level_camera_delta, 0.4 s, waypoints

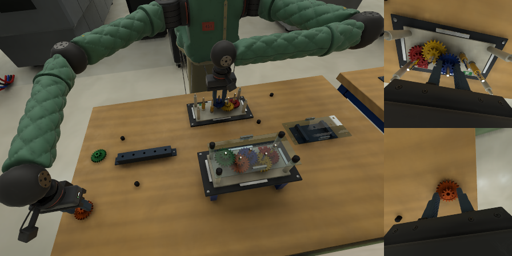R -380 559 131, 0 100 0, -99 0 -15, 40. L 90 525 557, 0 100 0, -99 0 -10, 27. Camera 587, -4 79 61, 100 5 0

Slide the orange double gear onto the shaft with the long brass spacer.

R500506500500500500500 L501501500500500500474
